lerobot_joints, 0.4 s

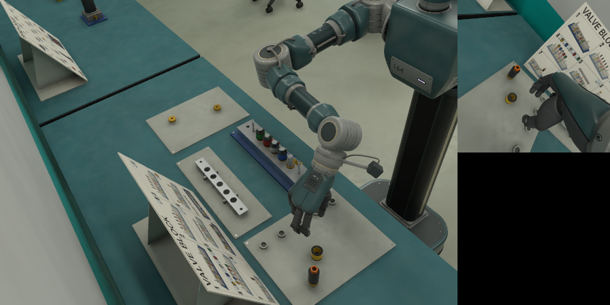R joints 82 8 -86 92 -132 81 -108, 557 155 903, -1 0 -100, 98 21 -1, 48, tips 15 15 125, 24 79 126, 6 78 125, -10 40 66, -21 39 60. Torso joints 630. Base. Camera 957 577 1733, -31 -63 -71, -84 54 -11
{"j1.pos": 82.0, "j2.pos": 8.4, "j3.pos": -85.7, "j4.pos": 91.6, "j5.pos": -132.5, "j6.pos": 81.3, "j7.pos": -107.9, "grip.pos": 50, "thumb_x.pos": 15.3, "thumb_y.pos": 15.0, "thumb_z.pos": 124.7, "index_x.pos": 23.9, "index_y.pos": 78.6, "index_z.pos": 125.7, "middle_x.pos": 5.9, "middle_y.pos": 78.0, "middle_z.pos": 125.4, "ring_x.pos": -9.7, "ring_y.pos": 40.4, "ring_z.pos": 66.1, "little_x.pos": -21.3, "little_y.pos": 39.0, "little_z.pos": 59.8, "t1.pos": 630.0, "forward.pos": 0.0, "left.pos": 0.0, "turn_left.pos": 0.0}

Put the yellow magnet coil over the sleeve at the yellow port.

{"j1.pos": 78.6, "j2.pos": 3.4, "j3.pos": -88.9, "j4.pos": 83.3, "j5.pos": -135.8, "j6.pos": 74.3, "j7.pos": -109.7, "grip.pos": 50, "thumb_x.pos": 15.4, "thumb_y.pos": 15.0, "thumb_z.pos": 124.7, "index_x.pos": 23.9, "index_y.pos": 78.6, "index_z.pos": 125.7, "middle_x.pos": 5.8, "middle_y.pos": 77.5, "middle_z.pos": 125.4, "ring_x.pos": -9.8, "ring_y.pos": 40.7, "ring_z.pos": 65.6, "little_x.pos": -21.1, "little_y.pos": 39.1, "little_z.pos": 59.5, "t1.pos": 630.0, "forward.pos": 0.0, "left.pos": -0.1, "turn_left.pos": 0.0}
